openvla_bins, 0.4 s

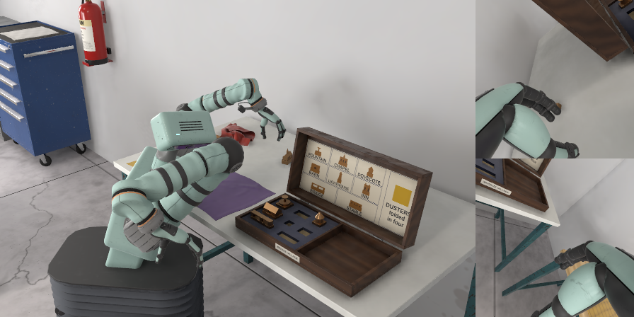R -141 244 1271, 2 90 43, 99 2 -10, 81, tips 13 -10 103, 18 89 104, 3 90 105. L 128 -81 1998, 2 90 43, -95 -12 30, 42, tips 13 -12 105, 18 -67 106, 4 -67 105. Base. Camera 953, -3 -90 -43

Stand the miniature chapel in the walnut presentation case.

128 128 128 128 128 128 255 128 128 128 128 128 128 128 128 128 156 123 182 129 147 138 133 128 128 128 128 128 128 128 128 128 128 128 128
